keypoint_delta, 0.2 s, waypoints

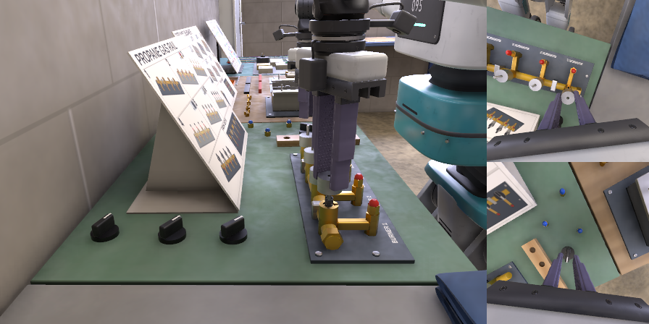R 161 257 978, 0 100 0, 63 0 78, 26. L 113 216 478, 0 100 0, 37 0 -93, 31. Base. Camera 316, -1 37 93, 100 3 0

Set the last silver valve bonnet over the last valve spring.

R500499500 L500514500497500510503500491 B500500500
